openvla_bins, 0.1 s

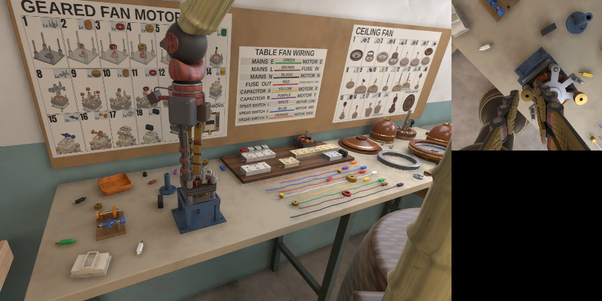R -88 45 596, -4 92 40, 25 -38 89, 25. Camera 459, 4 -91 -41

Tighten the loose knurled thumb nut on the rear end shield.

128 127 127 129 93 112 48
